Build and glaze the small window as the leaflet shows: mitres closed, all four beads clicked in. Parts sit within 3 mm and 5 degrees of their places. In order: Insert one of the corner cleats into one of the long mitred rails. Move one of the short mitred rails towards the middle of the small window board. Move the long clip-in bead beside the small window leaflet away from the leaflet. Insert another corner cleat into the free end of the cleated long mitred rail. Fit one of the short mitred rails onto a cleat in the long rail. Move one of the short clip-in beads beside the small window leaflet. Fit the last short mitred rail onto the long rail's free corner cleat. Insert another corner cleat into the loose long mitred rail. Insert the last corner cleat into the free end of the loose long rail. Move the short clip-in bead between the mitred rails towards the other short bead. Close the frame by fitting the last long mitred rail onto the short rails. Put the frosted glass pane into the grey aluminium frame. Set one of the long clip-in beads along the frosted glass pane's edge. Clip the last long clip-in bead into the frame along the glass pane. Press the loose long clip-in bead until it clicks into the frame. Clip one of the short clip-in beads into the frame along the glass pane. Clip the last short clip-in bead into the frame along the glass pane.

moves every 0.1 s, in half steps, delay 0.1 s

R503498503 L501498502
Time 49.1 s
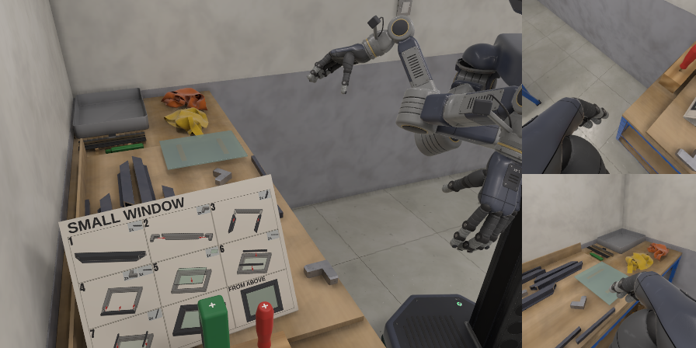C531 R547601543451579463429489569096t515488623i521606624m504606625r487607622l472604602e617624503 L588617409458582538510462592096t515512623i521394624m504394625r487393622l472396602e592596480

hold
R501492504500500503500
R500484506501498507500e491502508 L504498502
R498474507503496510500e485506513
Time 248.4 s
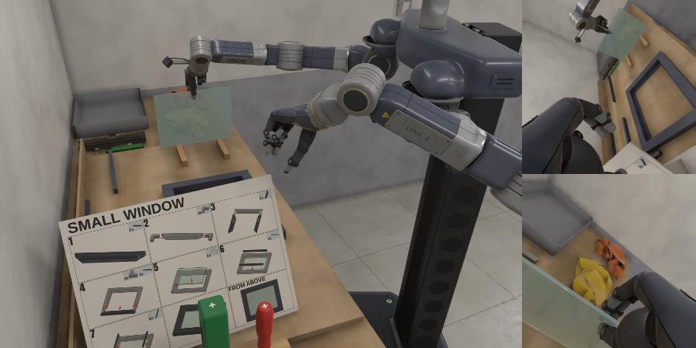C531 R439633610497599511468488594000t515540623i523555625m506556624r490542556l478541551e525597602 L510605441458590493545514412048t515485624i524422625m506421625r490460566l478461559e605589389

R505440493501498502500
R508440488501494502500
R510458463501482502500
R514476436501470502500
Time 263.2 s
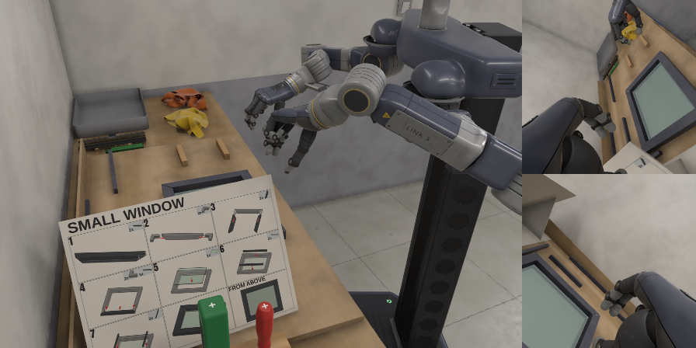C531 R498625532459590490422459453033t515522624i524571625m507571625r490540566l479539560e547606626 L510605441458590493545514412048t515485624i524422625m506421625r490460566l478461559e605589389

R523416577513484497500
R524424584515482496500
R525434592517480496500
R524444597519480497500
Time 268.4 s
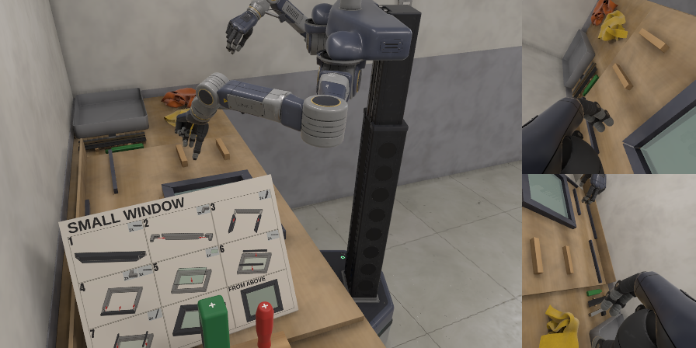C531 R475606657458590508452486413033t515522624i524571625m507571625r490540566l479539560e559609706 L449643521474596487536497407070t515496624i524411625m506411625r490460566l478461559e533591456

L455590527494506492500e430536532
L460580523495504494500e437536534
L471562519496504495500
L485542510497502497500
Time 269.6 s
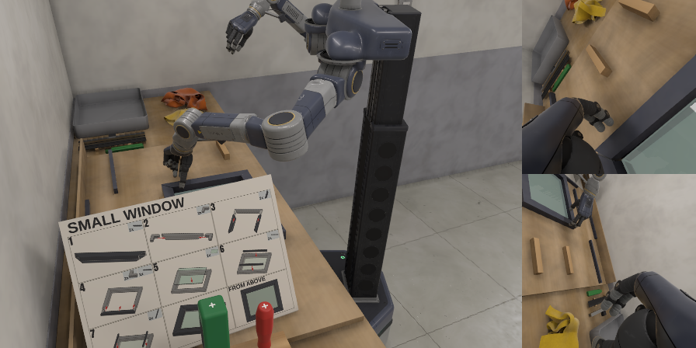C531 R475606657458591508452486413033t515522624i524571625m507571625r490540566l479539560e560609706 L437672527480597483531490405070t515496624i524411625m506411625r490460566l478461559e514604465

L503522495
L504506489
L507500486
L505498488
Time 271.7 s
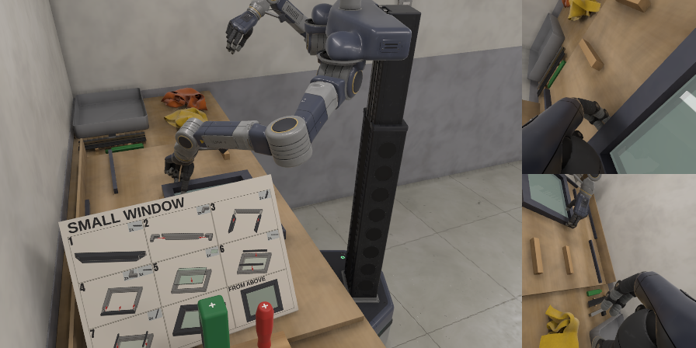C531 R475606657458591508452486413033t515522624i524571625m507571625r490540566l479539560e559609706 L438676524480597483531490405073t515496624i523408625m506408625r490460566l478461559e516608464

L499500508i501504501
L497500513i500504501m500503500
L499498514m500501500
L499498508i499500500e491494505
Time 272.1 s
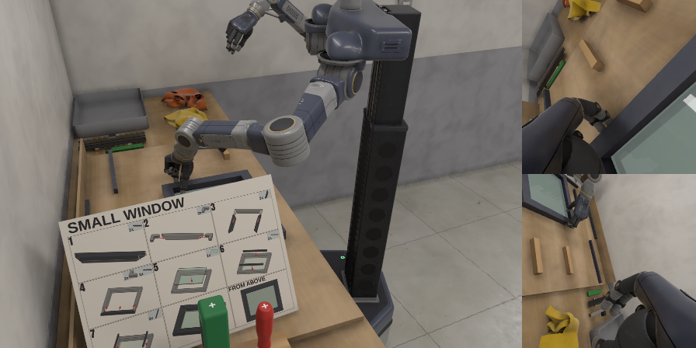C531 R475606657458590508452486413033t515522624i524571625m507571625r490540566l479539560e559609706 L437676526480597483531490406069t515496624i524412626m506411625r490460566l478461559e515608465

Lm500499500
Li500498500
hold
L502494499t500494501i500502500m500504500
L502470499t500493500i500509499m500505500
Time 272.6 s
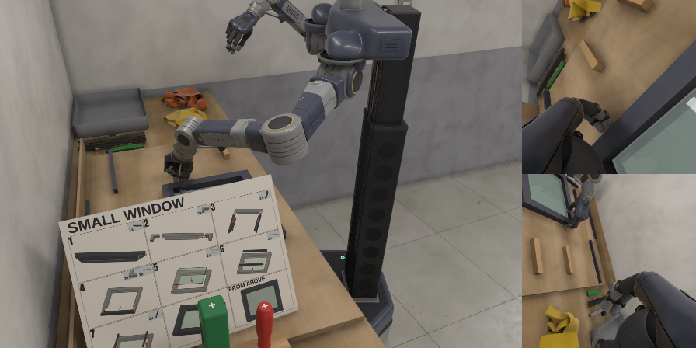C531 R475606657458591508452486413033t515522624i524571625m507571625r490540566l479539560e560609706 L437676527480597483531490406070t515496624i524411626m506411625r490460566l478461559e514607466

L499444490500494500500i500509499m500505500
L492436460501476502500t500496500i500504500m500505500e520458480
L482442429503458503500t500496500i500502500m500505500e532458476
L476456406504446505500i500502500m500502500e538466476
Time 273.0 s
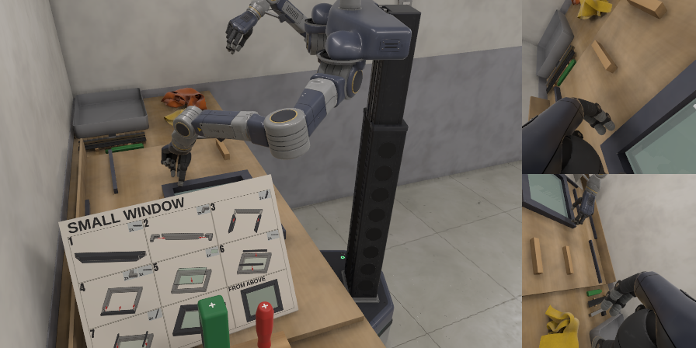C531 R475606657458591508452486413033t515522624i524571625m507571625r490540566l479539560e560609706 L436666523481596481539490408056t515489624i524419625m506416625r490460566l478461559e516601463

L471468391504438505500t501487499i500508499m500505499r500500498l501499498e531466481
L469480388504434505500t500497500i500502500m500502500r500500501l501500500e525470487
L469488388504434505500t500501500i500499500m500501500r500500501e518478490
L470496387502434506500l500500501e513482494
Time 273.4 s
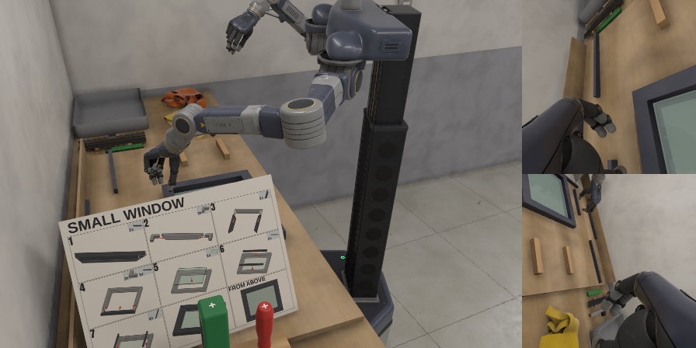C531 R475606657458590508452486413033t515522624i524571625m507571625r490540566l479539560e559609706 L430659497489597477580495440043t515481624i524424625m506422625r490460565l479461559e524593459

L470502387501434507500e500486500
L470514389501434507500e488498505
R503498500 L468520391501436507500e478510508
L470528392500436506500e469516513
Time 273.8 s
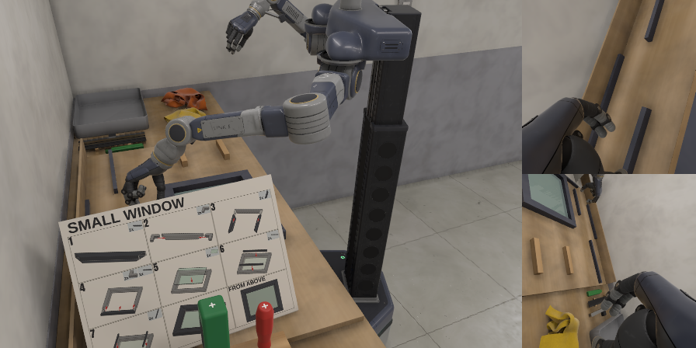C531 R475606657458590508452486413033t515522624i524571625m507571625r490540566l479539560e559609706 L424659474496597475598499480049t515485624i524421625m506421625r490460566l479461559e524591459

L471534397498440504500e463522521
L478528417498452504500e464522520
L485520442498464504500e470518517
L493512470497480503500e482508513
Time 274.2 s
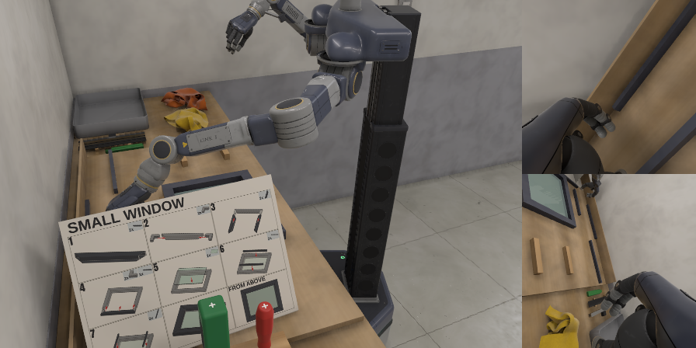C531 R475606657458591508452486413033t515522624i524571625m507571625r490540566l479539560e559609706 L418666452504597475597502524049t515486624i524421625m506421625r490460566l479461559e518595462

Le490504506
L503498500
hold
Li500499500
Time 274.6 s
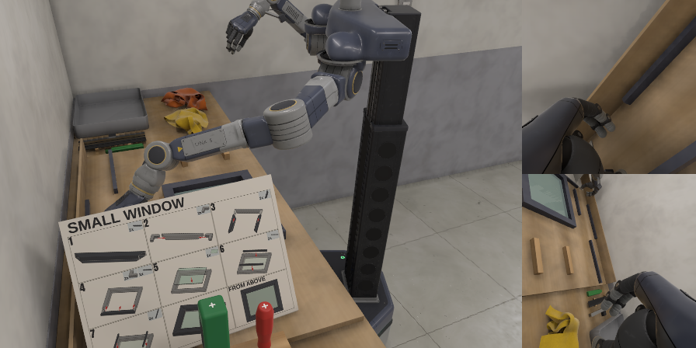C531 R475606657458590508452486413033t515522624i524571625m507571625r490540566l479539560e559609706 L417667448505597474595504532049t515486624i524421625m506421625r490460566l479461559e515596463

Lt516492501i501489500m500495501r500500501
Lt541473494i502472496m500479502r500502514l500501506
Lt553451478i502451483m499457497r497477546l497493529
Lt538435461i502452477m499440482r491426548l488459544
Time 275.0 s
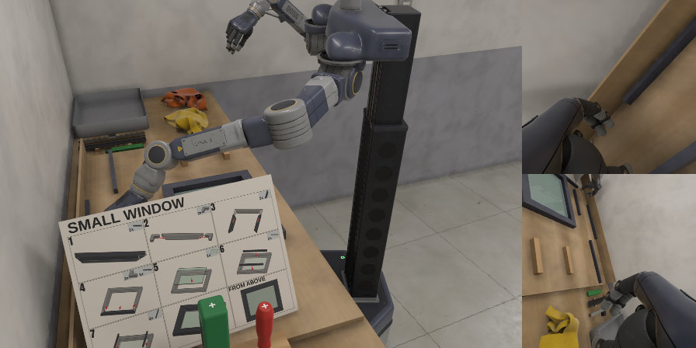C531 R475606657458591508452486413033t515522624i524571625m507571625r490540566l479539560e559609706 L417667448505596474595504532051t543471623i525402624m506408627r490462575l479462563e515596463

Lt501433454i501469481m498453480r493396514l480423523
Lt487456469i500488491m499474484l481428500
Lt485477482i500493492r501470486l493459487
Lt494495498i501499499m500505505r501497498l500486489
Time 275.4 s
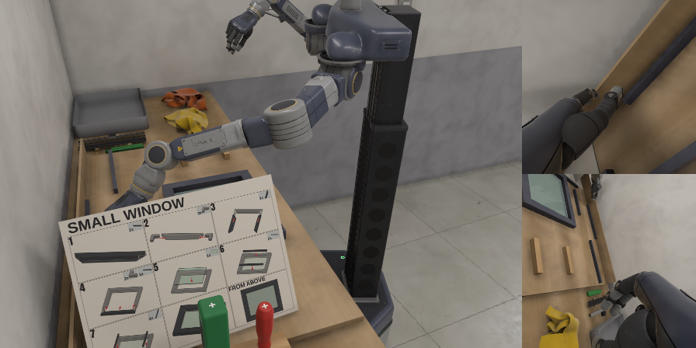C531 R475606657458591508452486413033t515522624i524571625m507571625r490540566l479539560e559609706 L417667448505596474595504532029t563403578i527362603m504354609r482365607l460394598e515596463

Lt496507509i502510509m500548520r501524515l502503502
Lt491516517i502519516m500596499r504576510l508542514
Lt481521517i502523516m501597453r507598471l516577494
Lt479517512i501516510m502559441r506572444l516572463
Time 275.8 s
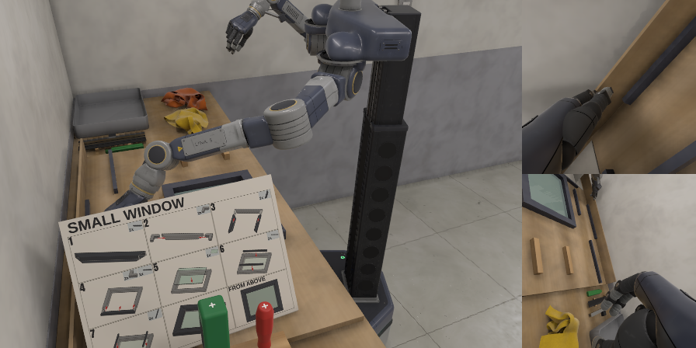C531 R475606657458591508452486413033t515522624i524571625m507571625r490540566l479539560e559609706 L417667448505596474595504532000t551407587i528373612m503427622r485413621l463407603e515596463

Lt485511506i501509505m501515460r503528448l516536450
Lt493503499i500507504l507505470
Lt499502500m500499494r500500494l499500490
L500502500r500499495l500500497
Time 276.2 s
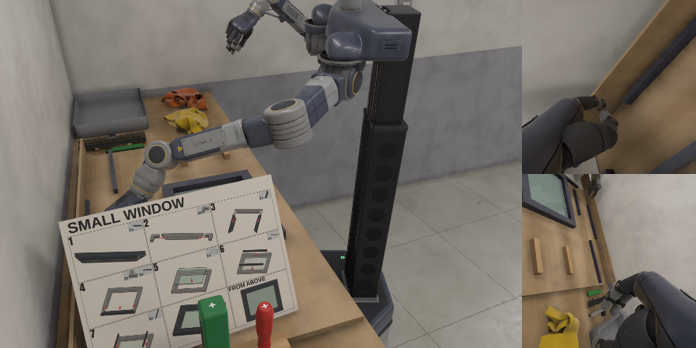C531 R475606657458591508452486413033t515522624i524571625m507571625r490540566l479539560e559609706 L417667448505596474595504532000t533421595i529386620m506461569r490463563l478463557e515596463

L492518496t500502501m500499496
L484534493
L478540492
L481540493
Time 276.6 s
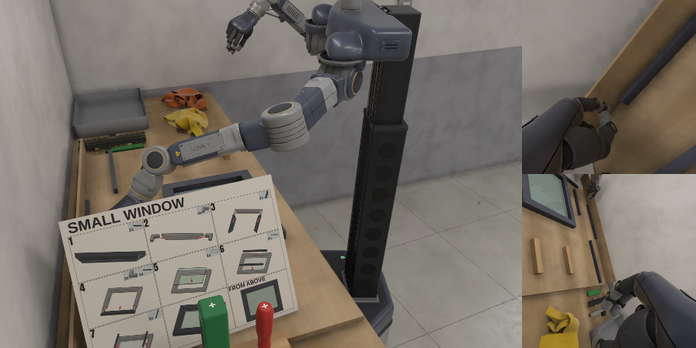C531 R475606657458590508452486413033t515522624i524571625m507571625r490540566l479539560e559609706 L415671447505597474595504532000t533422595i529390622m506460564r490462559l478463554e513599465

L487534497
L493526501
L497514505
L499506511
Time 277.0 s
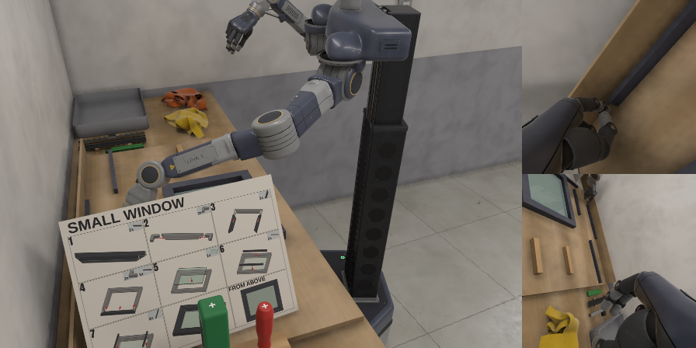C531 R475606657458591508452486413033t515522624i524571625m507571625r490540566l479539560e559609706 L411680446505597474595503532000t533422595i529390622m506460564r490462558l478463554e508606469

L503502516
L507500518i500499499e500492500
L510498518
L511498517i500501500
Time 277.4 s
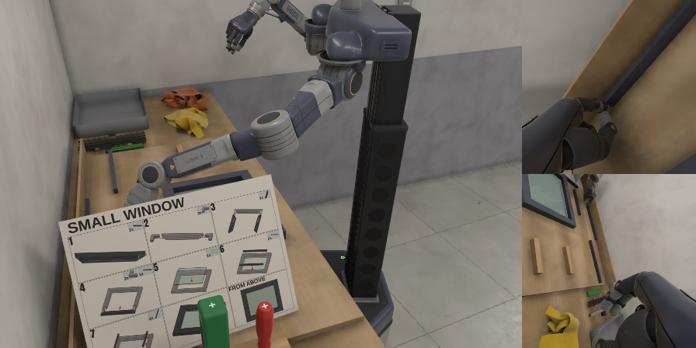C531 R475606657458590508452486413033t515522624i524571625m507571625r490540566l479539560e560609706 L412680449505596474595504532000t533422595i529390621m506460564r490462558l478463554e509604469

L512498521i500501500
L515498527
L516498531
L517498533
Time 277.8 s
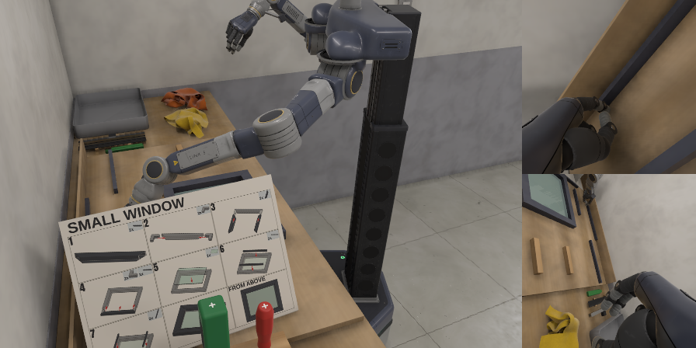C531 R475606657458591508452486413033t515522624i524571625m507571625r490540566l479539560e560609706 L414680454505596474595504532000t533422595i529391621m506460564r490462558l478463554e510604468

L517498536e505490496
L517498536e499490498
L515498534
L517500533
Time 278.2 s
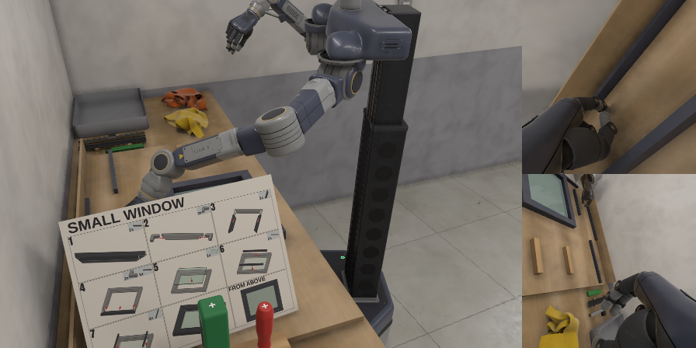C531 R475606657458591508452486413033t515522624i524571625m507571625r490540566l479539560e560609706 L417680461505596474595504532000t533422595i529391621m506460564r490462558l478463554e511602466

L517500533
L518500534
L517498536
L517498536e498498501
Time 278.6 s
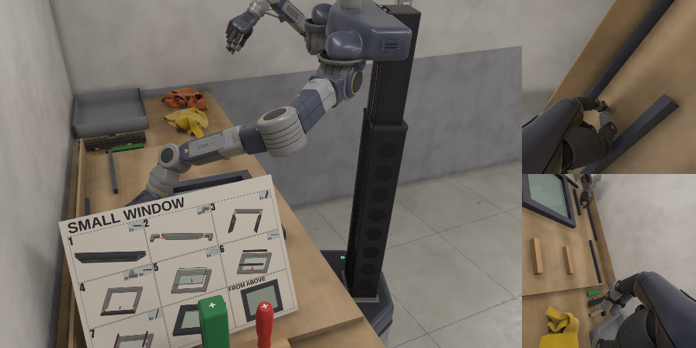C531 R475606657458591508452486413033t515522624i524571625m507571625r490540566l479539560e560609706 L420680469505596474595504532000t533422595i529391621m506460564r490462558l478463554e512602466

L515498534e493492504
L516496531e494494502
L514486517
L511470501
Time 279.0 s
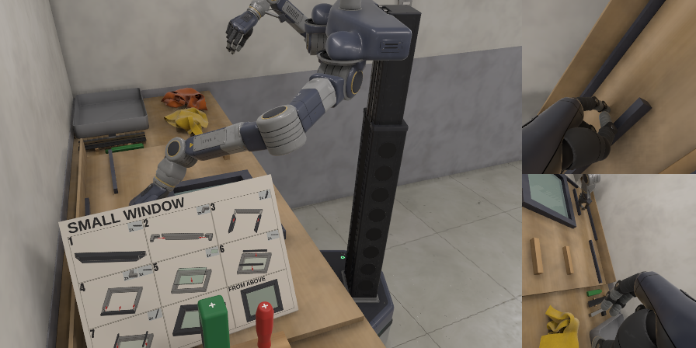C531 R475606657458591508452486413033t515522624i524571625m507571625r490540566l479539560e560609706 L423680477505596474595504532000t533422595i529391621m506460564r490462558l478463554e512601466

L509450495
L504436499
L503436500e503460495
L501446502
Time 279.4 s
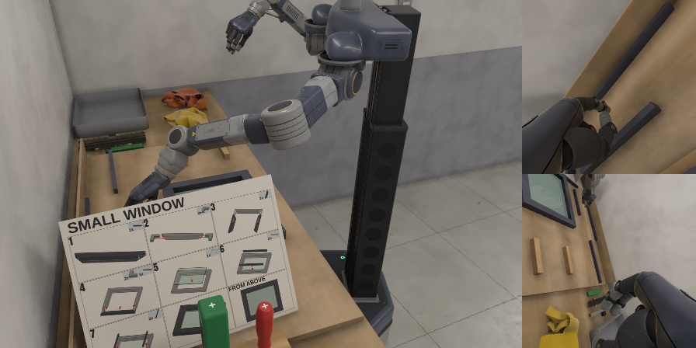C531 R475606657458590508452486413033t515522624i524571625m507571625r490540566l479539560e559609706 L425670477505596474595504532000t533422595i529391621m506460564r490462558l478463554e514596464

L503468500
L502488499
hold
hold
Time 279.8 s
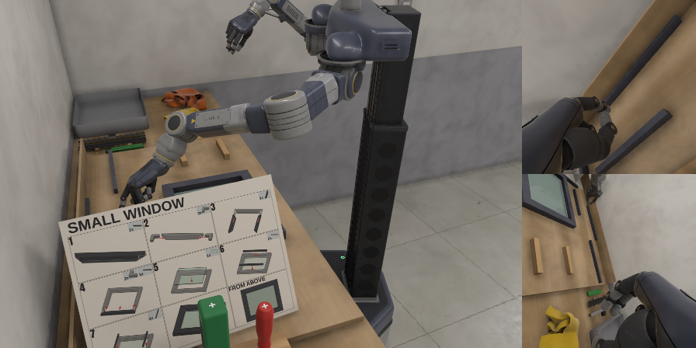C531 R475606657458591508452486413033t515522624i524571625m507571625r490540566l479539560e559609706 L425663477505596474595504532000t533422595i529391621m506460564r490462558l478463554e515591463

L489508475
L477516451500500503500
L470520439e497520503
L468520433500500503500e488516507
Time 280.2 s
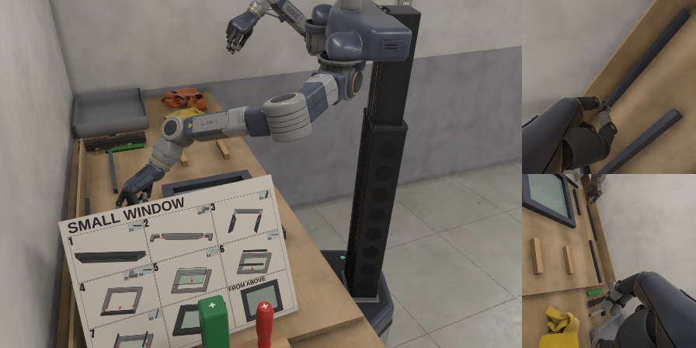C531 R475606657458590508452486413033t515522624i524571625m507571625r490540566l479539560e559609706 L422665471504596474595504532000t533422595i529391621m506460564r490462558l478463554e515593463

L468522433498500504500e491520508
L468522433500500506500e488522510
L469524438500500506500
L471526443
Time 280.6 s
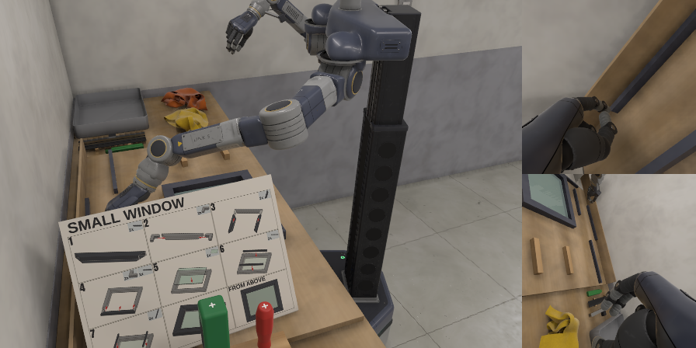C531 R475606657458591508452486413033t515522624i524571625m507571625r490540566l479539560e560609706 L415670456503597474594506532000t533422595i529391621m506460564r490462558l478463554e513597465

L479534465
L486538486
L492536499
L497526505
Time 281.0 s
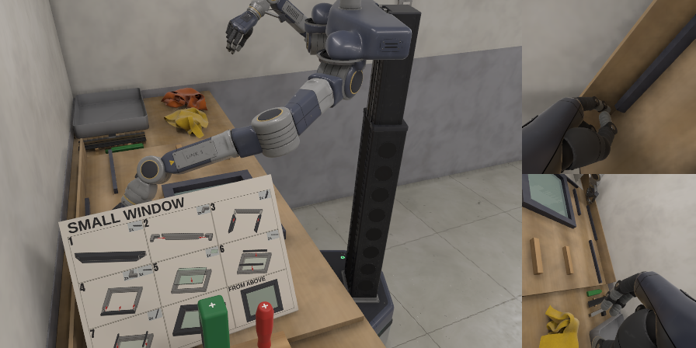C531 R475606657458590508452486413033t515522624i524571625m507571625r490540566l479539560e560609706 L409677448501597474594507532000t533422595i529391621m506460564r490462558l478463554e508604469

L498514510
L497504513
L500500518
L505498522
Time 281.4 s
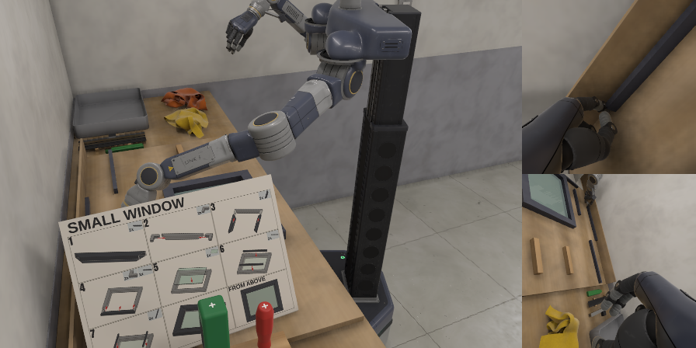C531 R475606657458590508452486413033t515522624i524571625m507571625r490540566l479539560e560609706 L408681450501596474594508532000t533422595i529390621m506460564r490462558l478463554e507607471

L505498522
L507498520e497492500
L506498523
L505498522
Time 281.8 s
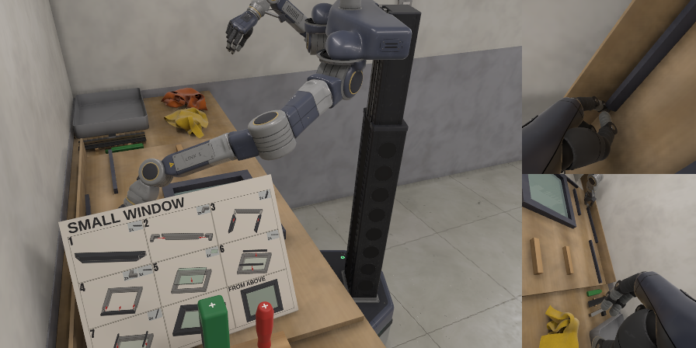C531 R475606657458590508452486413033t515522624i524571625m507571625r490540566l479539560e560609706 L408681454501596473594508532000t533422595i529390621m506460564r490462558l478463554e507606470

L505498522
L506498523
L507498520
L505498519
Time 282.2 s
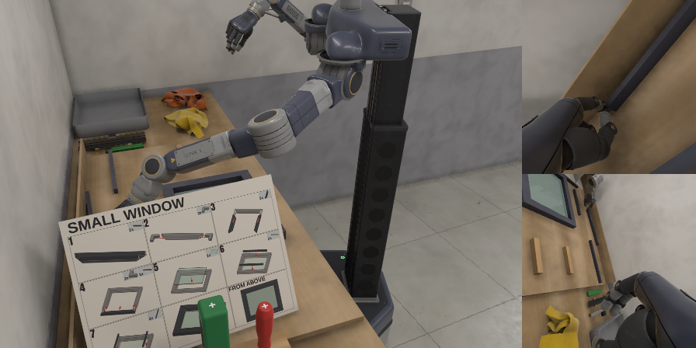C531 R475606657458591508452486413033t515522624i524571625m507571625r490540566l479539560e560609706 L409681459501596473594508532000t533422595i529390621m506460564r490462558l478463554e507605470

L503500513
L502500506
hold
hold
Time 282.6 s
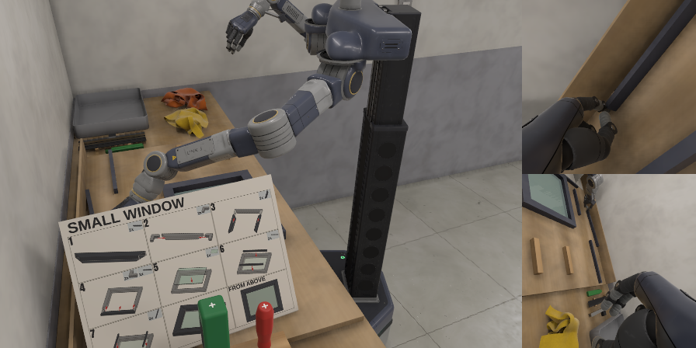C531 R475606657458591508452486413033t515522624i524571625m507571625r490540566l479539560e560609706 L410681462501596473594508532000t533422595i529390621m506460564r490462558l478463554e507605470

L499498496
L495498494
L486498496
L478498505
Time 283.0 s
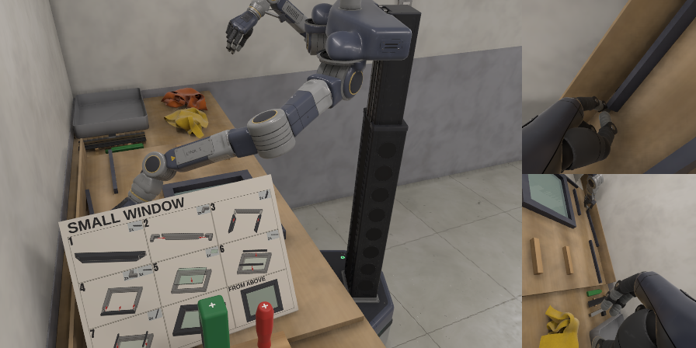C531 R475606657458590508452486413033t515522624i524571625m507571625r490540566l479539560e560609706 L408681461501596474594508532000t533422595i529390621m506460564r490462558l478463554e506605471

L480498522e477498522
L485498536e478496521
L490498535
L495498528
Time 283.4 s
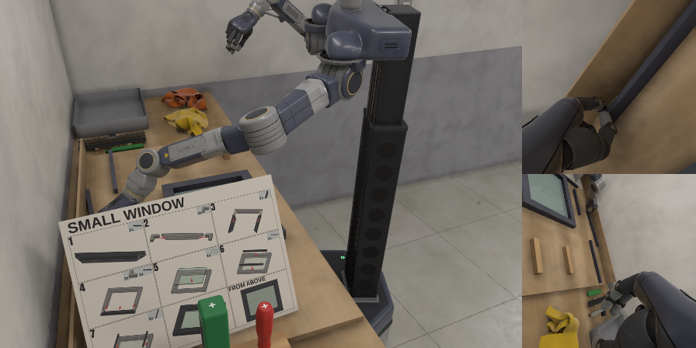C531 R475606657458591508452486413033t515522624i524571625m507571625r490540566l479539560e560609706 L404681467501596474594508532000t533422595i529390621m506460564r490462558l478463554e501606475

L504498520
L513496515
L519496510500500497500
L521498509
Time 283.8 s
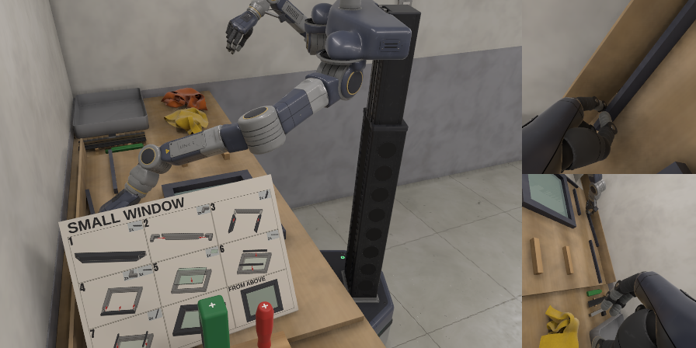C531 R475606657458591508452486413033t515522624i524571625m507571625r490540566l479539560e560609706 L405681471501596473594508532000t533422595i529390621m506460564r490462558l478463554e501605475

L525498511
L528498515502500499500
L531498516502500496500e511490488
L531498516502500496500e509488489
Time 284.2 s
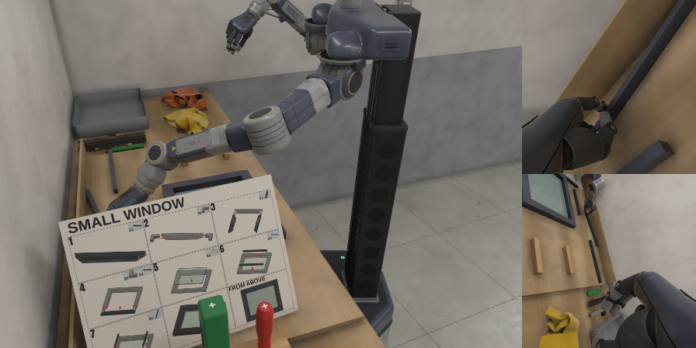C531 R475606657458591508452486413033t515522624i524571625m507571625r490540566l479539560e560609706 L410681474503597474594506532000t533422595i529390621m506460564r490462558l478463554e504604473

L528496515
L526496512500500497500
L514496504500500497500
L500490497
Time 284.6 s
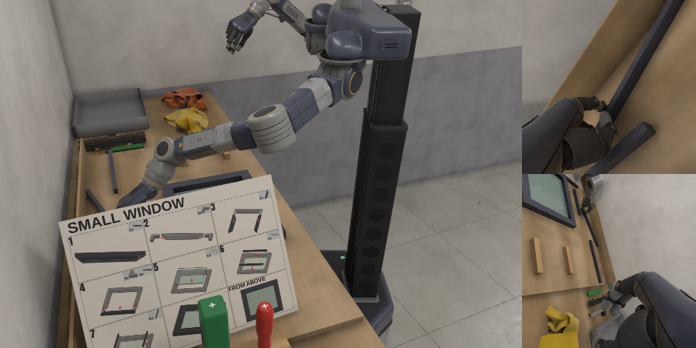C531 R475606657458591508452486413033t515522624i524571625m507571625r490540566l479539560e560609706 L416680477505597474595504532000t533422595i529390621m506460564r490462558l478463554e506602470

L495468497
L497446497
L502424499e502456493
L503420500e502450493
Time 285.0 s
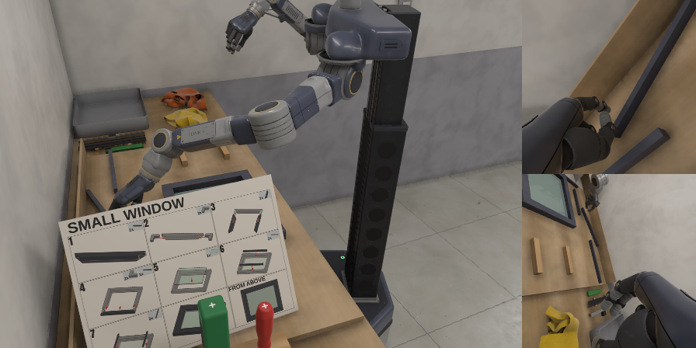C531 R475606657458591508452486413033t515522624i524571625m507571625r490540566l479539560e560609706 L415672476505597475594503533000t533422595i529390621m506460564r490462558l478463554e507599469

L503448500e500470497
L503482500e498494501
hold
hold
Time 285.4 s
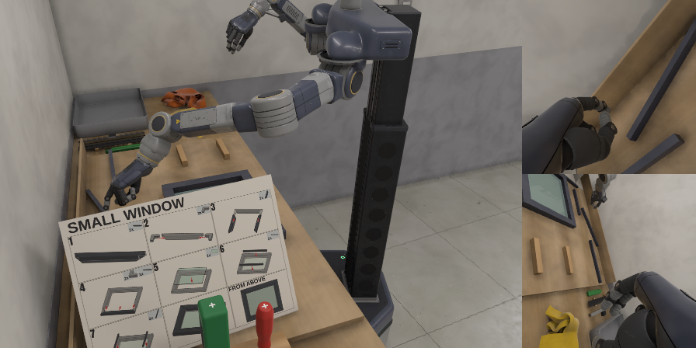C531 R475606657458591508452486413033t515522624i524571625m507571625r490540566l479539560e560609706 L415663476505597475595503532000t533422595i529390621m506460564r490462558l478463554e508592468

hold
hold
L501470507
L499442514
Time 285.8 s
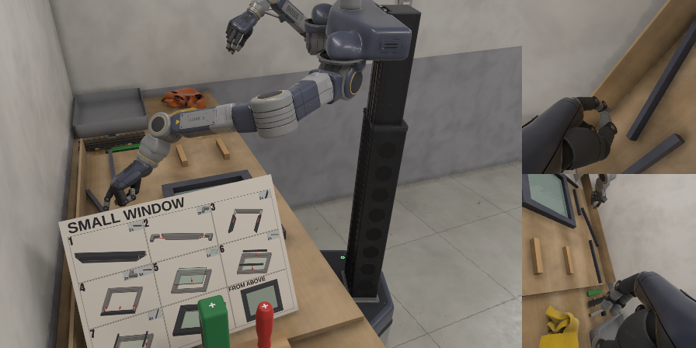C531 R475606657458591508452486413033t515522624i524571625m507571625r490540566l479539560e560609706 L415661477505597475595503533000t533422595i529390621m506460564r490462558l478463554e508591468

L497428518
L500424521e494462508
L506420523500504500500e501456504
L518418524498514501500e515456496
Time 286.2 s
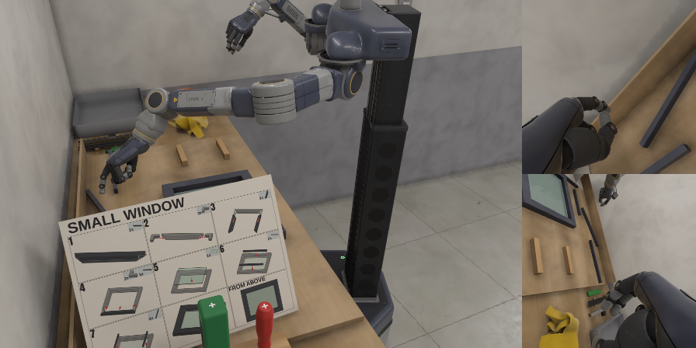C531 R475606657458591508452486413033t515522624i524571625m507571625r490540566l479539560e560609706 L414646480505597475595504532000t533422595i529390621m506460564r490462558l478463554e508585469

L546420527496530501500e547476471
L573422531496546501500e571506454
L588424531495554504500e588516450
L594428531494560505500e599502456
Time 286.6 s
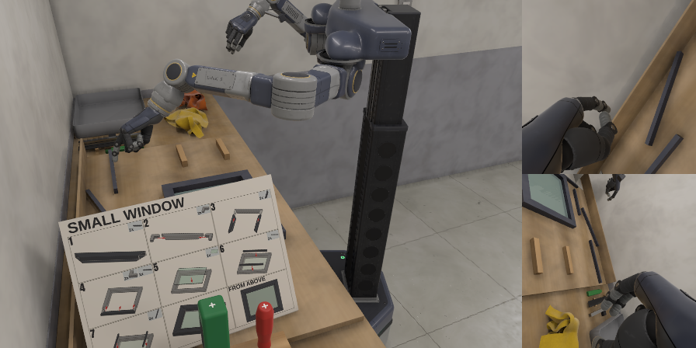C531 R475606657458591508452486413033t515522624i524571625m507571625r490540566l479539560e560609706 L425628487496596471600506506000t533422595i529390621m506460564r490462558l478463554e518580463

L596436534494564505500e601500465
L600442536495566507500e605510472
L605448538497566505500
L606454536498568507500
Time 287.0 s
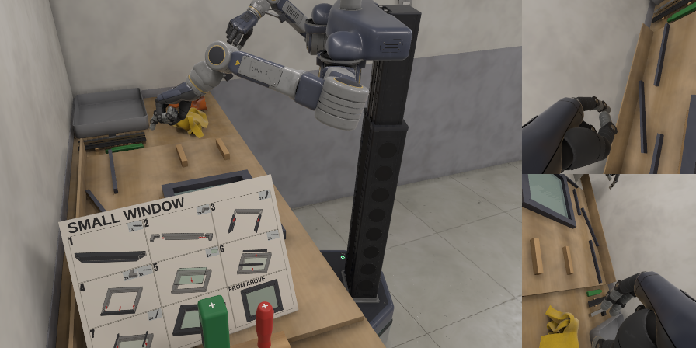C531 R475606657458591508452486413033t515522624i524571625m507571625r490540566l479539560e559609706 L446614495477593473590510458000t533422595i529390621m506460564r490462558l478463554e541581455

L606462536499570508500
L602470535499568508500
L583480527500556506500e539554503
L561486520501540504500e525536505
